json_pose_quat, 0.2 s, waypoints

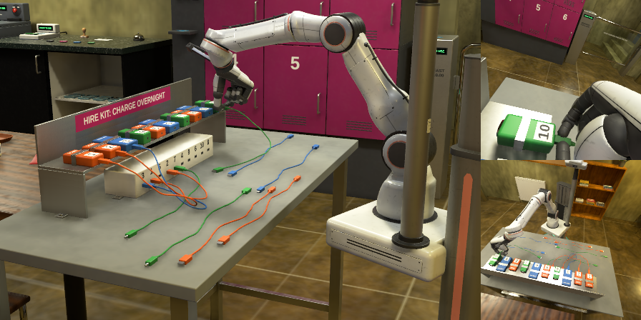R 768 23 948, 28 3 -96, 16 -99 2, 0, tips 20 53 153, 26 80 157, 9 64 89, -14 62 80, -31 60 72. Base. Camera -864 1466 1401, 70 -66 -28, -68 -73 0
{"arm": {"position": [0.768, 0.023, 0.948], "rotation": [0.003, -0.987, -0.081, -0.142], "gripper": 0.000, "thumb": [0.020, 0.053, 0.153], "index": [0.026, 0.080, 0.157], "middle": [0.009, 0.064, 0.089], "ring": [-0.014, 0.062, 0.080], "little": [-0.031, 0.060, 0.072]}, "base": [0.000, 0.000, 0.000]}

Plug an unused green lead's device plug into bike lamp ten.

{"arm": {"position": [0.771, 0.024, 0.948], "rotation": [0.002, -0.987, -0.077, -0.142], "thumb": [0.029, 0.078, 0.139], "index": [0.032, 0.055, 0.140], "middle": [0.009, 0.064, 0.088], "ring": [-0.015, 0.062, 0.079]}}
